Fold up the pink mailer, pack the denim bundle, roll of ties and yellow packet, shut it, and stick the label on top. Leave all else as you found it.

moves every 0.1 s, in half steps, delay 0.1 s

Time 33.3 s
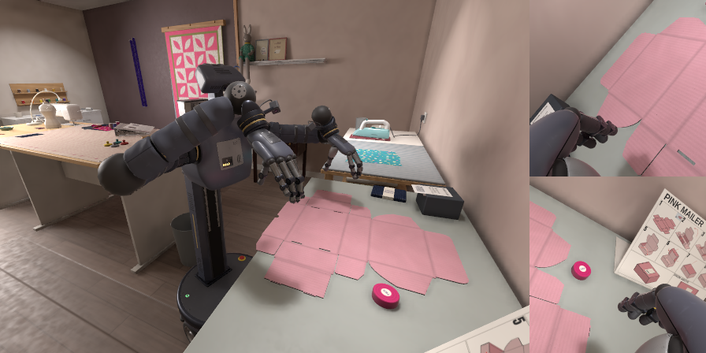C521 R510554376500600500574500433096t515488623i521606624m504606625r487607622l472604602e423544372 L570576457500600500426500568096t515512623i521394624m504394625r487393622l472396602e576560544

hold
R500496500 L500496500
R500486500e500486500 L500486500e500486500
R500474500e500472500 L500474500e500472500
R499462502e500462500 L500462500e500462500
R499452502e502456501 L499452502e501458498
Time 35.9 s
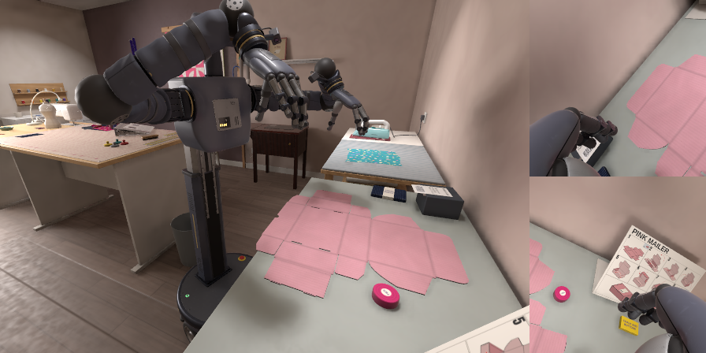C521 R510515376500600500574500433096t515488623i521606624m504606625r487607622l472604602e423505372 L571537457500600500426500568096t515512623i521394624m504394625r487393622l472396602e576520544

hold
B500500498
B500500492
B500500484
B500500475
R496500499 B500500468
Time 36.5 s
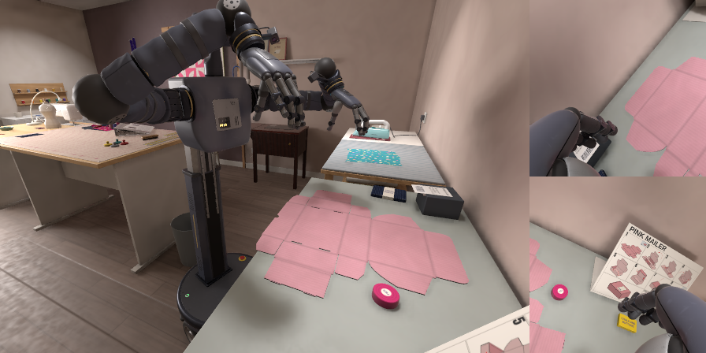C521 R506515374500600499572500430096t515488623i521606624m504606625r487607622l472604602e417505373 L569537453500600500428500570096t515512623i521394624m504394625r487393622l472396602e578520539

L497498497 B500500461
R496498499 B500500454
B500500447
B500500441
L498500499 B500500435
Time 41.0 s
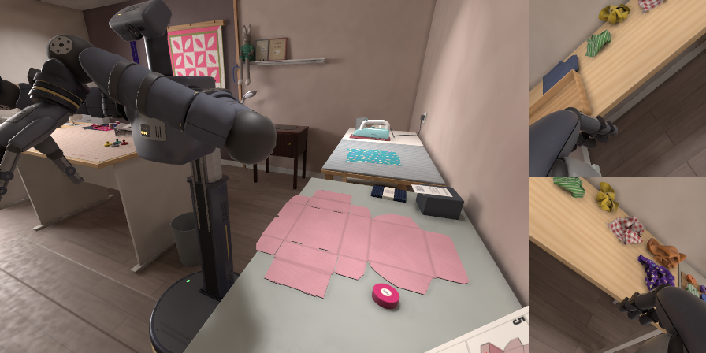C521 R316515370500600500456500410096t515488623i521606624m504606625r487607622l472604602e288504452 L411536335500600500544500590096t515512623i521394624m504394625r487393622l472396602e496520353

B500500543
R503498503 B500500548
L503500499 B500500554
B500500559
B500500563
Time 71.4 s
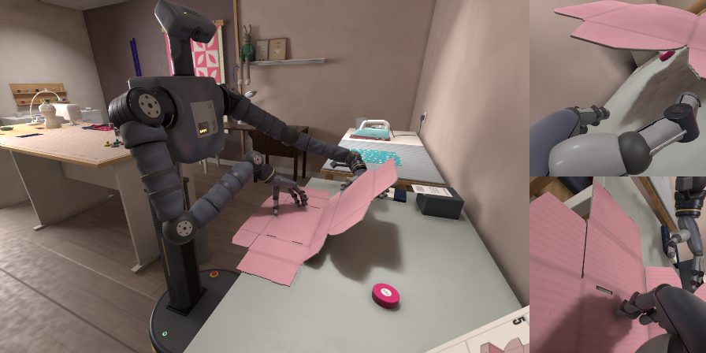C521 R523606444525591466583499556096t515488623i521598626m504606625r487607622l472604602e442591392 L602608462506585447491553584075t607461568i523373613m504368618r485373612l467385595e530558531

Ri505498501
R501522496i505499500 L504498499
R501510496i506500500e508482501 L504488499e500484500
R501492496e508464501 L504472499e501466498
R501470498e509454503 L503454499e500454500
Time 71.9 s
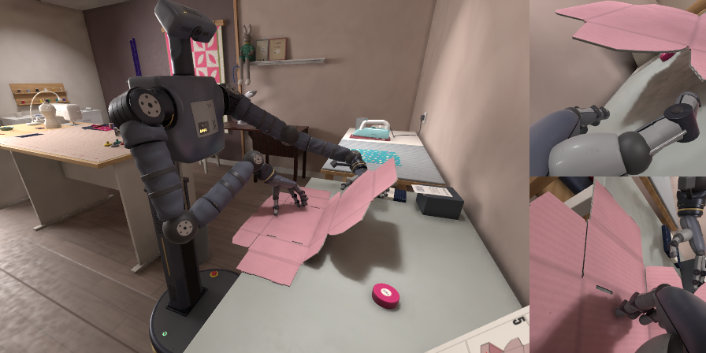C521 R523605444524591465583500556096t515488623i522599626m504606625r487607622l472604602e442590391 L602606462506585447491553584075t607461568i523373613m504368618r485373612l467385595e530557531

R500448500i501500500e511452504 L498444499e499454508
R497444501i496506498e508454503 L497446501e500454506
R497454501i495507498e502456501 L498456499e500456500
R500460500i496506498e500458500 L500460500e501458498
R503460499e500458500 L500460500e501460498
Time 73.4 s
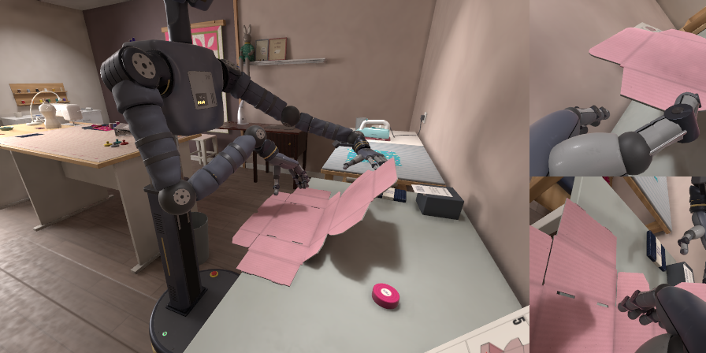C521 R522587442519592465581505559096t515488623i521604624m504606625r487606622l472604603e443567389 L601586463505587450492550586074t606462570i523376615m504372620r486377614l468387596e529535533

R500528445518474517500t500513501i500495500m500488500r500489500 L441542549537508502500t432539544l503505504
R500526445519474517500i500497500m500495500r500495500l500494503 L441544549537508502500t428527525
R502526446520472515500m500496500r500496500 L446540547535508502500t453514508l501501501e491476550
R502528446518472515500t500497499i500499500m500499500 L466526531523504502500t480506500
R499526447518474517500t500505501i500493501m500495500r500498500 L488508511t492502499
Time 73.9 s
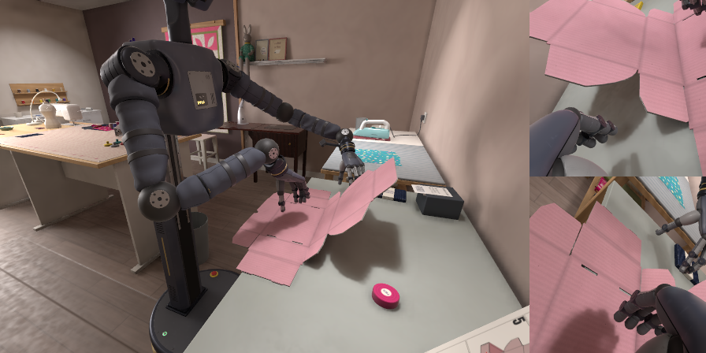C521 R522594428512598484562505578071t515504625i521590625m504591625r488592622l472593608e440561372 L585598478501598482498518598096t525510624i521394624m504394625r488392621l471397603e524532551

R499526447519474517500t500500499i500499500m500499500 Lt493500500
R502526452518474515500t500508500i500495500m500498500 Lt495500500
R502516469511484510500t501522498i500489499m500494499
Rt500501500i500501500m500499500
Rt500491499i500507500m500503500
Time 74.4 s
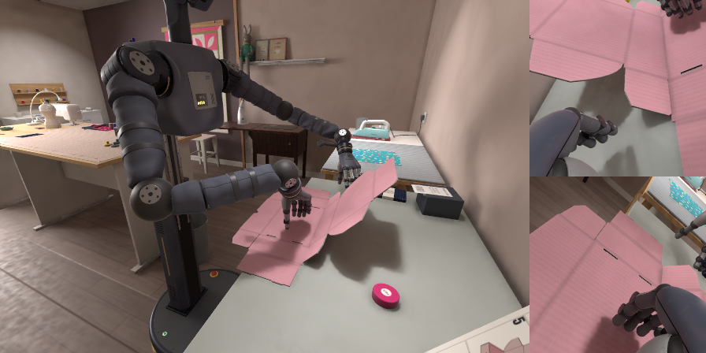C521 R523601416500600500544500590056t515513625i521582625m504587625r488590622l472592608e442555364 L584600479500599486498514599096t515512623i521394624m504394625r488393621l472395602e524531552

L499498502
hold
hold
L498500499
L496498501
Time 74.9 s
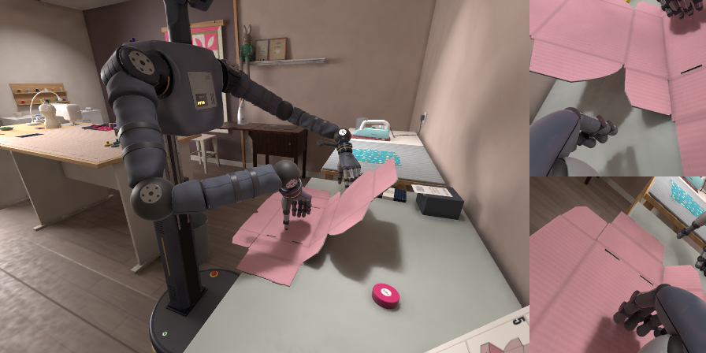C521 R522601416500600500543500590070t515505624i521589625m504589625r488590622l472592608e442555364 L584599479500599486498514599096t515512623i521394624m504394625r488393621l472395602e524531552

hold
hold
hold
R500510500 L504502501
R500518500 L506504502502500501500
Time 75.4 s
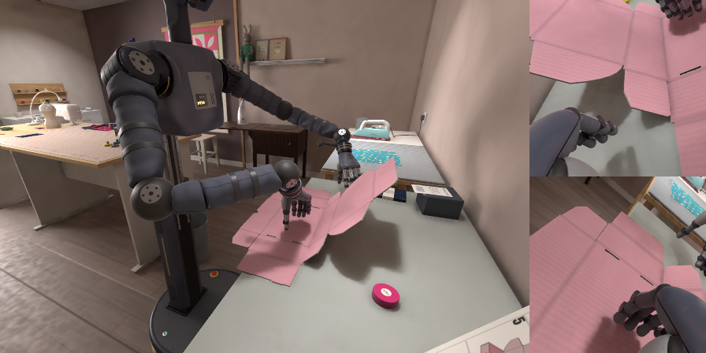C521 R522601417500600500543500590070t515504624i521589625m504589625r488590622l472592608e442555364 L583599479500599486498514599096t515512623i521394624m504394625r488393621l472395602e524531553

R500524500
R502522501
R502524501
R500522500 L498500495
R498526499500498500500 L486504474
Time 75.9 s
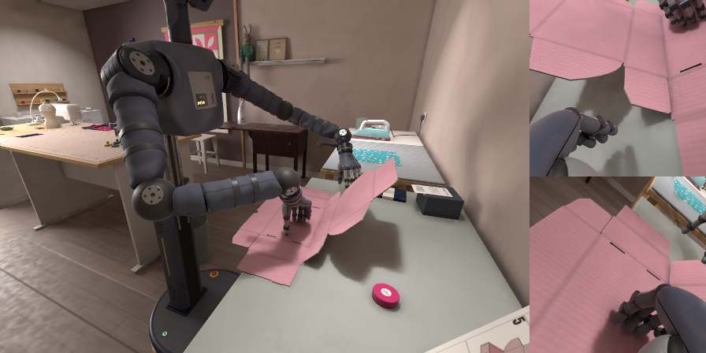C521 R523606417500600500543500590069t515504624i521589625m504589625r488590622l472592608e442557366 L584600480500599487498513599096t515512623i521394624m504394625r488393621l472395602e524531552

R498534499 L473508450
R497536497m500502501 L461508446
Rt499503501i500503500 L459504460
Ri500504500 L460498488
Rm499503501 L459494509
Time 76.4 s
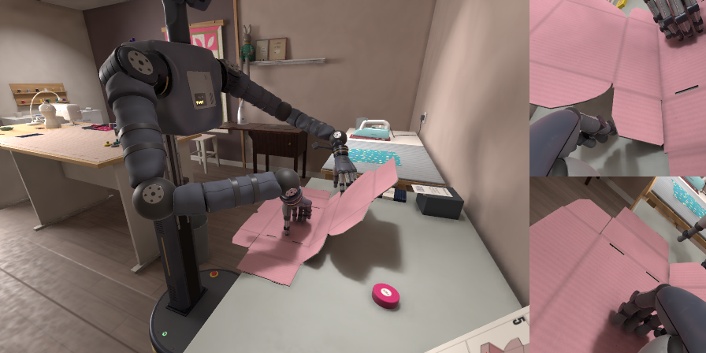C521 R523606417501600501543499590070t516502624i521587625m504588625r488590622l472592608e442557366 L575600470501599487498513599096t515512623i521395624m504394625r488393621l472395602e524532552

Rt498504501i499505500 L452494511i502499500e484482541
L450494504e486482535
Rt498505500i499506500 L455490495e490484528
Rt498505500m500504502 L458490486i502499500
Ri500506500 L464490477
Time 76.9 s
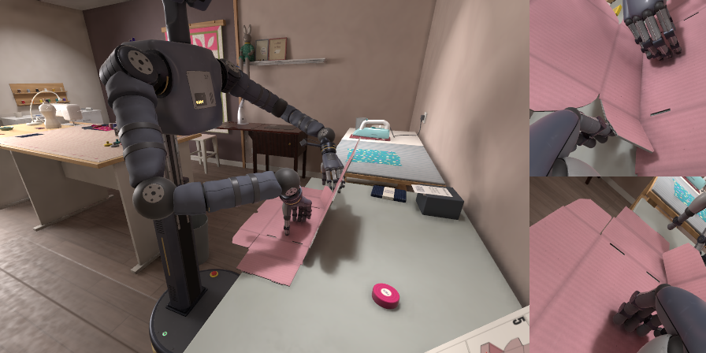C521 R523606417501600500543499591070t515503624i521587625m504588625r488590622l472592608e442557366 L562597471501599486498514599096t515512623i521395624m504394625r488393621l472395602e519528562

Ri500507500 L469490468i501498499
Rt498506501i500502500 L471494462500494500500
Ri500497500m499505502 L473498457500488500500
Ri500499500m499504501 L475504455499480502500i501496499
Rt499511500i500497500m500500501 L478508452499474502500
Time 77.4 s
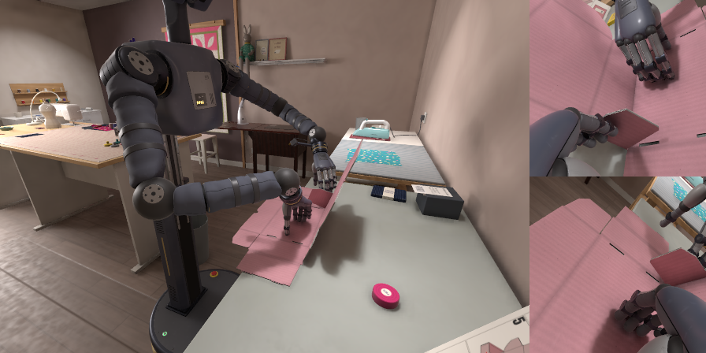C521 R523606417501600500543499590073t516502624i521592625m504588625r488590622l472592608e442557366 L553595464502599487493513599096t515512623i521396624m504394625r488393621l472395602e520528561

Rt500518500i500494501m500498501 L481514451502468501500
Rt500523499i500491501m500496500 L487514457500470500500
Rt500522499 L503506491500494500500
Rt500520499i500492500 L520496528500520500500e516458514
Rt500518500m500497501 L535492552500534500500e520442522
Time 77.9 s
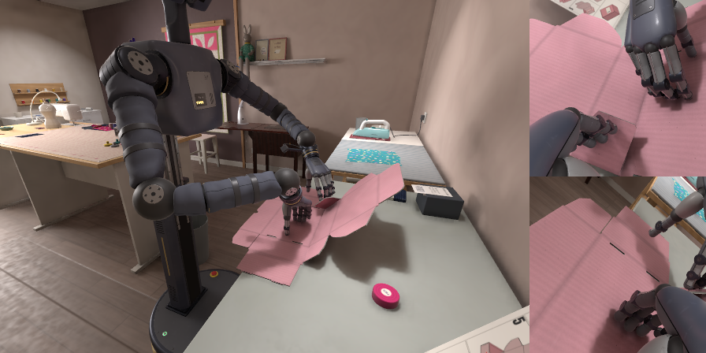C521 R523606417501600500543499590071t516503624i521592626m504587624r488590622l472592608e442557366 L548597455504599487474514596096t515512623i522393624m504394625r488393621l472395602e519533558

Rt500514500i500493501m500499501 L540492561499534502500i499500500e507460523
Rt499511501i500495501m500500501 L540496569499524502500i499501500e490478528
Rt499509501i500497501m500501501 L532500572e479484535
Rt499507500m500502501 L498506567500490500500i500501500e470476551
Rt499508500i500497500 L463504553498474499500e462466561
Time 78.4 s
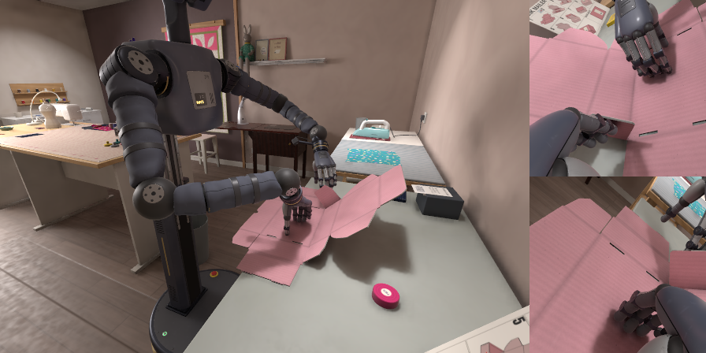C521 R523606417501600500543499590071t516503624i521592626m504586625r488590622l472592608e442556366 L556595471501599486496514599096t515512623i521394624m504394625r488393621l472395602e519523565

Rt499513500i500495500m500501500 L443502535496470499500
Rt499512500i500496500 L442500522496472501500
Rt499508501i500497500m500502501 L444502516496472501500
Rt499506501i500498501 L446500515497472501500e450506535
Rt499505500i500498500 L446500515497474501500
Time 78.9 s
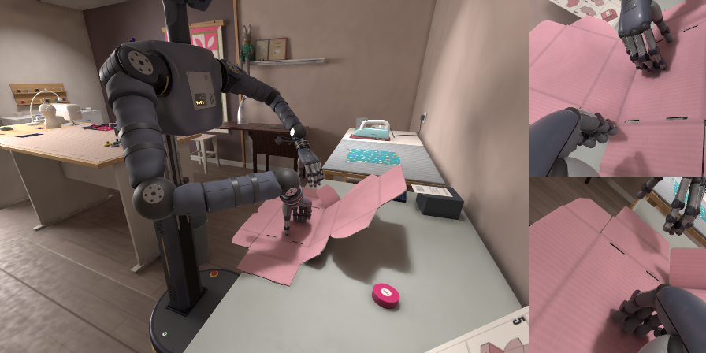C521 R523606417501600500543499590071t516503624i521592625m505586624r488590622l472592608e442557366 L542595481506599484472517594096t515512623i521394624m504394625r488393621l472395602e509516578

Rt499505500i500499500m499503501 L446502515496474499500
L445506511495474496500
Rt499504501 L442508508493474495500e442520522
L436512495490478492500
L430518482485482488500
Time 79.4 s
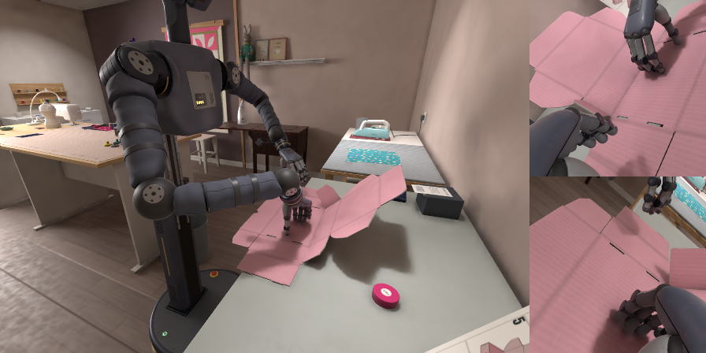C521 R523606417501600500543499590071t516502624i521592625m504586624r488590622l472592608e442557366 L526595485512597481451522584096t515512623i521394624m504394625r488393621l472395602e494521586

L422522475482482485500
L412526472480482485500
Rt499504500 L416526473481482483500
L441520482488488487500
L464512488494492494500e400518472
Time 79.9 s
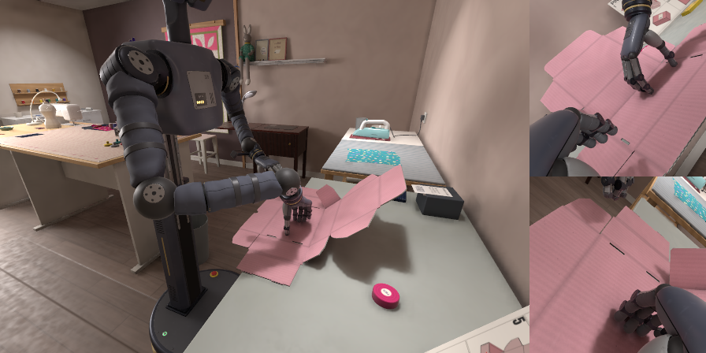C521 R523606417501600500543499590071t516502624i521591625m504585624r488590622l472592608e442556367 L506599479529590468442543569096t515512623i521394624m504394625r488393621l472395602e456539583

L479510488495496496500e425510472
Ri500499500m500503501 L481510489493496495500e419508465
L476510490494494494500e413506459
L477508488494494494500e409502451
L477510488495494496500e420500451
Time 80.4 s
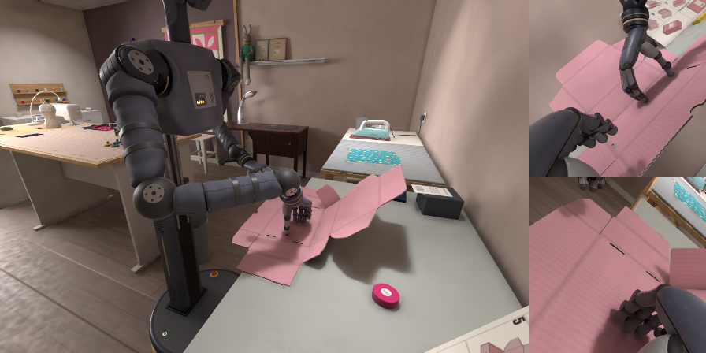C521 R523606417501600500543499590071t516502624i521592625m504586624r488590622l472592608e442556367 L497602476536586464441551563096t515512623i521394624m504394625r488393621l472395602e432543574

L463518485494492494500e486500493
L447522477489490490500e545508524
L440522473484492486500
L443534457485500488500
Rt499503501 L448548437488510492500
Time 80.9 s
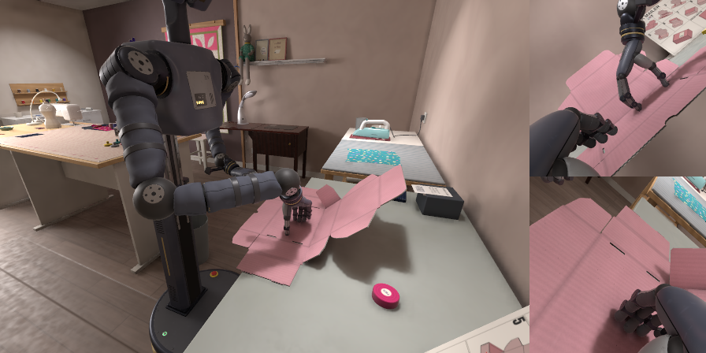C521 R523606417501600500543499590072t516502624i521592625m504586624r488590622l472592608e442557366 L485606471546579460441561553096t515512623i521394624m504394625r488393621l472395602e429544571

L459556424492518493500
R496536494 L468562421493524495500
L472564422495526496500
L474558428495524496500e539548444
L485536452496516499500
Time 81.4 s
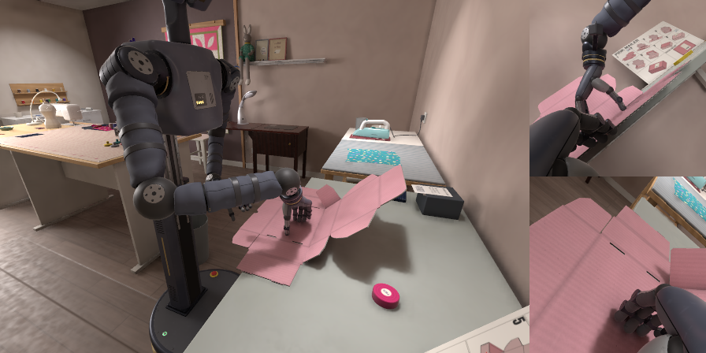C521 R523606417501600500543500590071t516502624i521591625m504585624r488590622l472592608e442557367 L473620452544572446455569556096t515512623i521394624m504394625r488393621l472395602e440559559

L496514482
hold
hold
hold
hold
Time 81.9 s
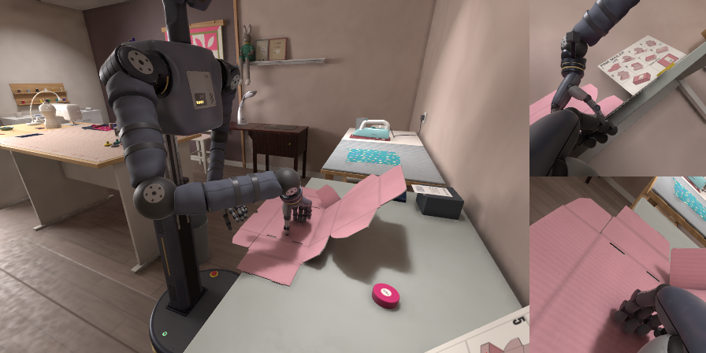C521 R523606417501600500543500590071t516502624i521591625m504585624r488590622l472592608e442557367 L470624446541571442459571558096t515512623i521394624m504394625r488393621l472395602e443563554

L506502496
L508504496
hold
L507502498
hold
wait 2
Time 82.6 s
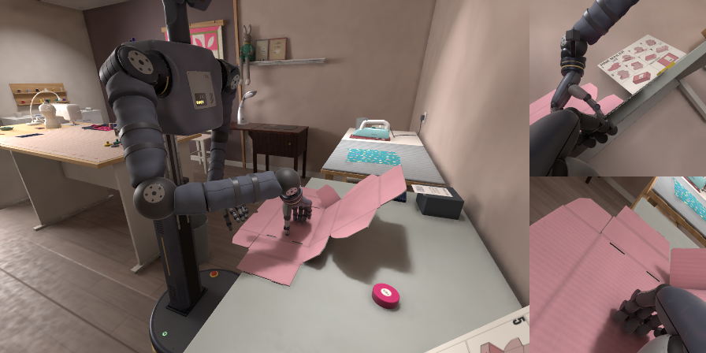C521 R523606417501600500543500590071t516502624i521591625m504585624r488590622l472592608e442557367 L471624446541571442459571558096t515512623i521394624m504394625r488393621l472395602e443563554

Le516504501
L503500497e533506503
Le544508502
L505502498e545508499
L513520494e536510487
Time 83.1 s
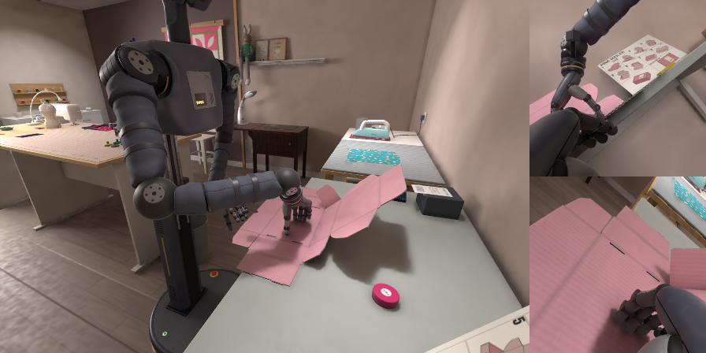C521 R523606417501600500543500590071t516502624i521591625m504585624r488590622l472592608e442557367 L471624446541571442459571558096t515512623i521394624m504394625r488393621l472395602e451564555

L523538489e526516475
L536536483
L548520478
L543494481
L530470487
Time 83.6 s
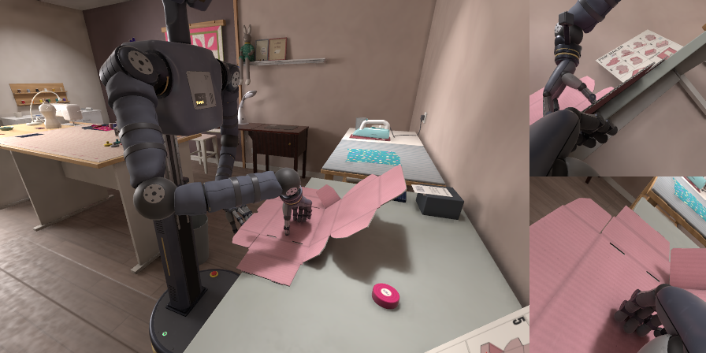C521 R523606417501600500543500590071t516502624i521591625m504585624r488590622l472592608e442557367 L479630443541570442459571558096t515512623i521394624m504394625r488393621l472395602e457567550

L517458493502500501500
L512458496
L512452496505500504500m500499500
L510446495510498508500
L515440493512498508500
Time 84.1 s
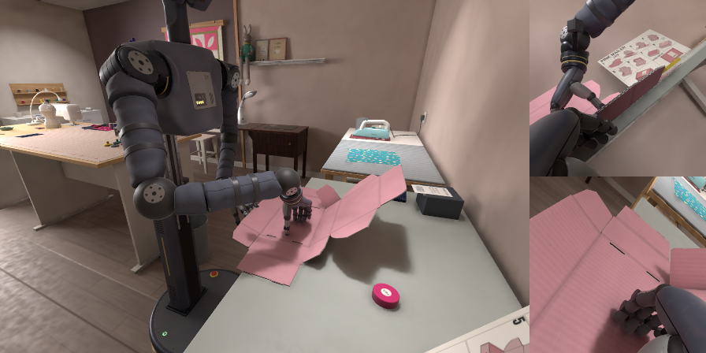C521 R523606417501600500543500590071t516502624i521591625m504585624r488590622l472592608e442557367 L482619442539573444458568560096t515512623i521394624m504395626r488395622l472395602e456565554

L523442489512500508500m500498499r499497499
L532448488512500508500m500498499r499496499
L536456487513500506500m500499500e477500492
L539462484513500506500r500496499l500495497e541510497
L547470480516500510500m500501500e591516495
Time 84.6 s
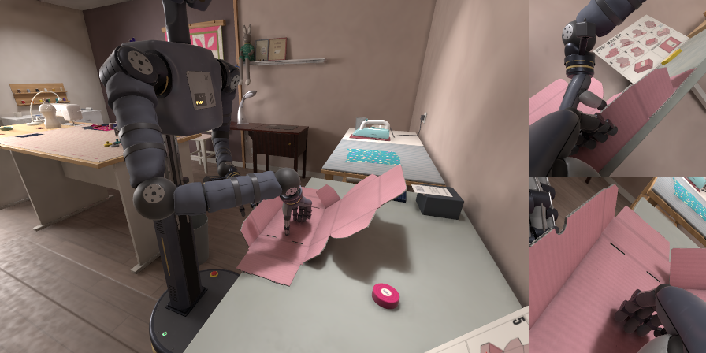C521 R523606417501600500543500590071t516502624i521592625m504586624r488590622l472592608e442557367 L487606440533582453452558566096t515512623i521394624m504393625r487394622l473399604e444562555

L554480479521500514500m500501500r499494498e605518484
L555492477521502514500r498491497l499499500
L552502478521502514500r497489496
L544510482519500511500r498488496
L539516486516500508500r498490497
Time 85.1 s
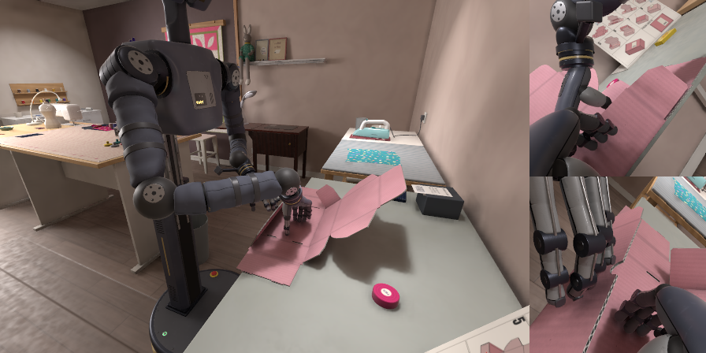C521 R523606417501600500543500590071t516502624i521591625m504585624r488590622l472592608e442557367 L498601435523591466447541574096t515512623i521394624m504394625r488395622l472395602e467566551

L529518491511500506500r498492498
L521516495507500505500
L514514496r498496499
L509512499r497496499
L494504504497498497500r497497499
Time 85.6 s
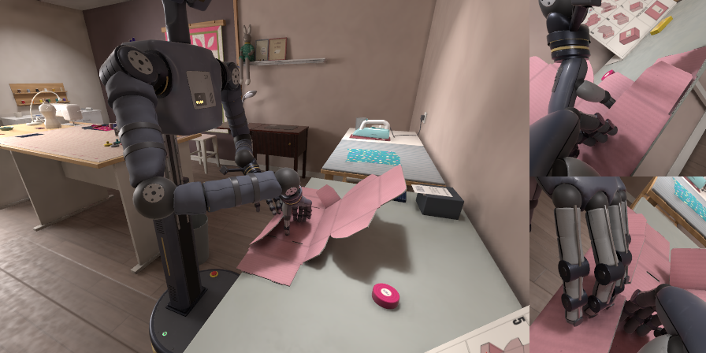C521 R523606417501600500543500590071t516502624i521591625m504585624r488590622l472592608e442557367 L501603434520593471446536576096t515512623i521394624m504394625r488391621l471395602e473567547

L479500512492498493500
L464502519484500490500r498498500
L455510525481500487500r498500501e419484538
L457522525485500488500r499503501
L465530522488500492500r499504501
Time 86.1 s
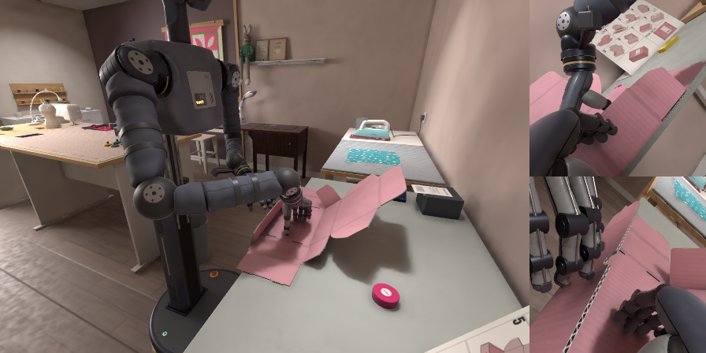C521 R523606417501600500543500590071t516502624i521591625m504585624r488590622l472592608e442556367 L493602438529587459450550571096t515512623i521394624m504394625r486388620l471395602e460565554

L471532522489500494500r500504501
L471530524489502494500r501502501e423480509
L489520545497506497500e467472533
L520508577506510502500r501501500e529460569
L546494594513512506500r501501500e580446591
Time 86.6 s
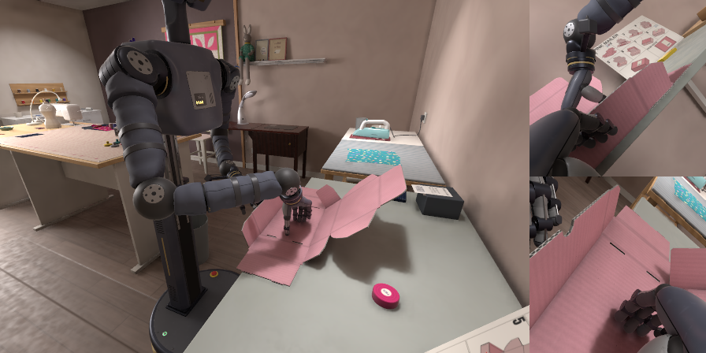C521 R523606417501600500543500590071t516502624i521592625m504586624r488590622l472592608e443557367 L486608447532582453455557569096t515512623i521394624m504394625r487392622l471395602e442560559

L553490599514514509500e605434594
L555488597516514510500
L556488596516514508500
L554488595516514508500
L552488594516512510500
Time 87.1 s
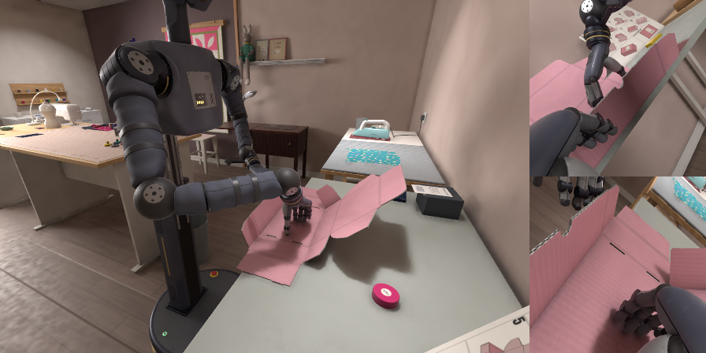C521 R523606417501600500543500590071t516502624i521591625m504585624r488590622l472592608e442557367 L499605474520590460461545581096t515512623i521394624m504394625r488393622l471395602e466541582

L555490578514512507500
L562492553511510506500
L563496520507506505500
L560500487
L554502466
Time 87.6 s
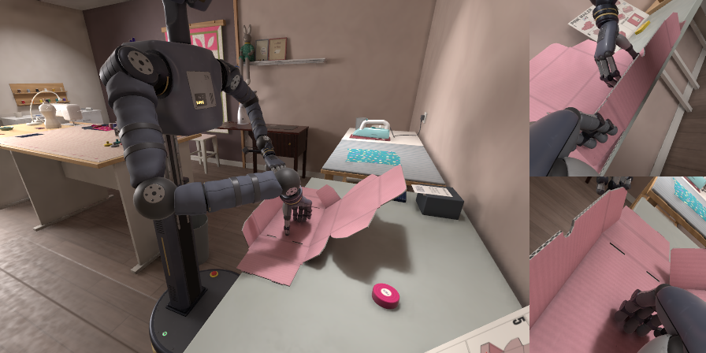C521 R523606417501600500543500590071t516502624i521591625m504585624r488590622l472592608e442557367 L512603489512594468466535587096t515512623i521394624m504394625r488394622l471395602e481522590

L549502456502500501500
L539502450r499498499
L530500443
L515500439
L501502437r500501500
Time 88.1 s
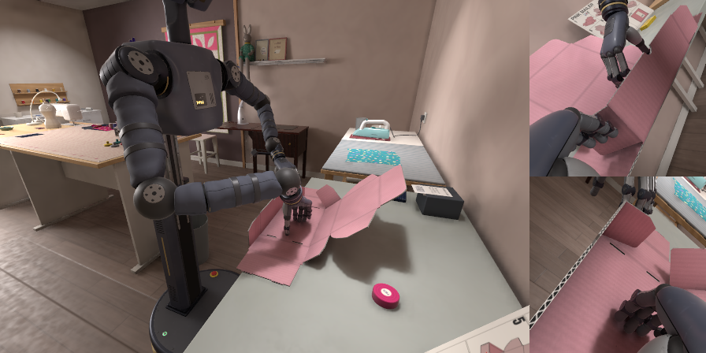C521 R523606418501600500543500590071t516502624i521591625m504585624r488590622l472592608e442557367 L522603478512594468466534588096t515512623i520398625m504394625r487393621l471395602e497524583

L487502434i501494499
L479502440i501495499
L491500484i501496499
L513502543
L517502578i501500500
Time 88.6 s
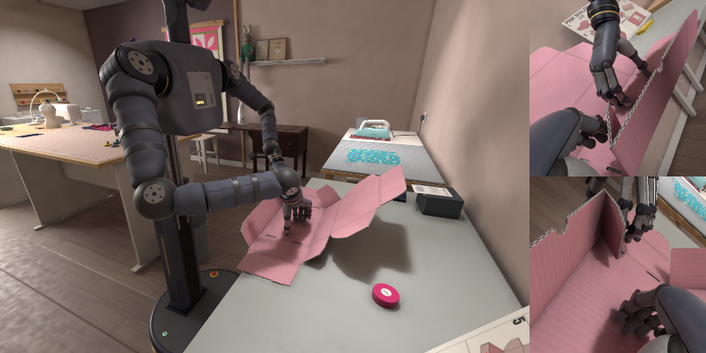C521 R523606417501600500543500590071t516502624i521591625m504586624r488590622l472592608e442557367 L519602468512594468466534588096t515512623i521392623m504394625r487394621l471395602e502531576

L507502583i501501500
L498502567498500499500i501502500
L496508543494500498500i500501501
L496514528492502497500
L500516525492502497500
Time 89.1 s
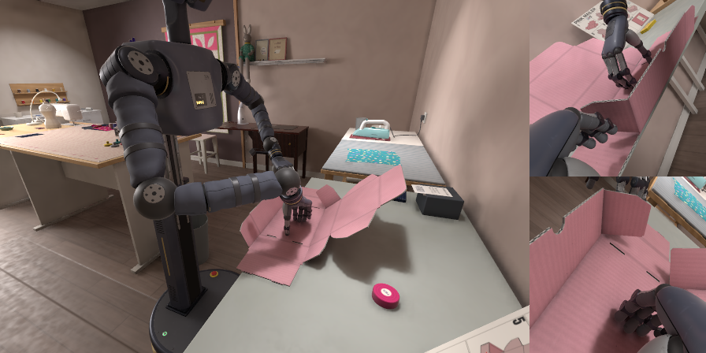C521 R523606417501600500543500590071t516502624i521591625m504585624r488590622l472592608e442557367 L519603485513593465467537587096t515512623i522393624m504394625r487394621l471395602e489524587

L500516530492500497500e399540503
L502516532492500497500e398542496
L500526536487500495500e386552482
L503538539475502491500
L502548543468502489500
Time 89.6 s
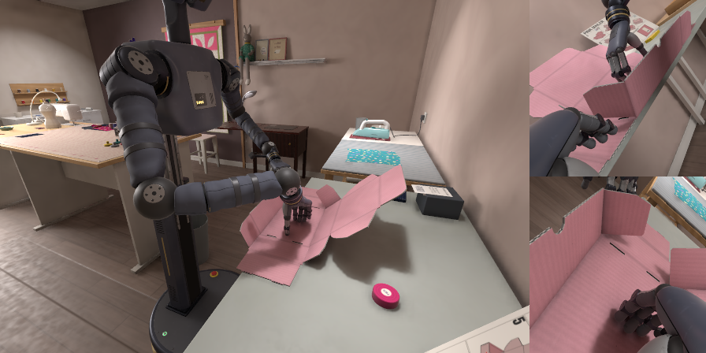C521 R523606417501600500543500590071t516502624i521591625m504585624r488590622l472592608e442557367 L518608494516588455470547583096t515512623i522394624m504394625r487394621l471395602e463535586

L500550542464502488500
L500538530472502490500
L502518511
hold
L505502498
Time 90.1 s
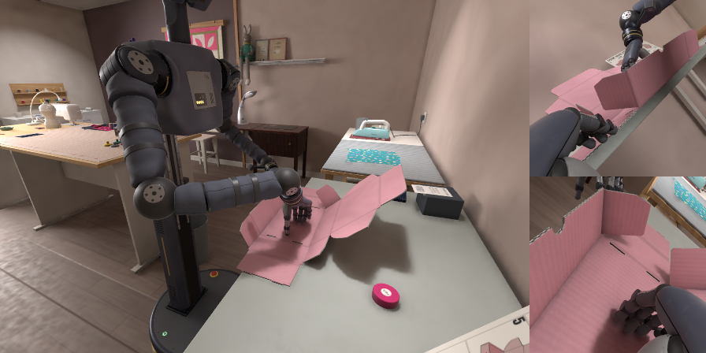C521 R523606417501600500543500590071t516502624i521591625m504585624r488590622l472592608e442557367 L517616502523574437476567570096t515512623i522394624m504394625r487394621l471395602e446550572

hold
L506516496496500499500
L506542489487498495500
L510556484482496496500
L517554481484496497500
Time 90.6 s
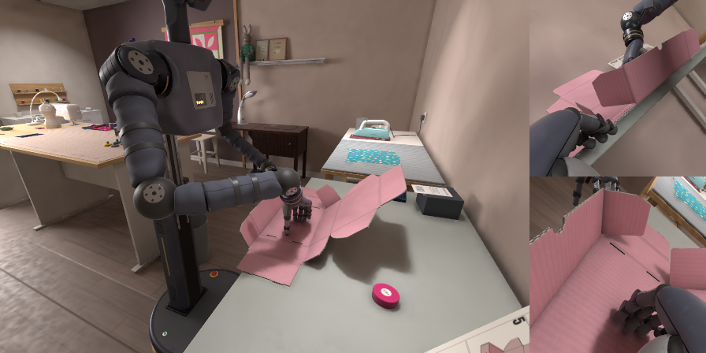C521 R523606417501600500543500590071t516502624i521591625m504585624r488590622l472592608e442557367 L518621501525570433476572566096t515512623i522394624m504394625r487394621l471395602e446554569

L527538478489498496500
L536518476
L537498479
L531482483506500502500
L523470489508500503500
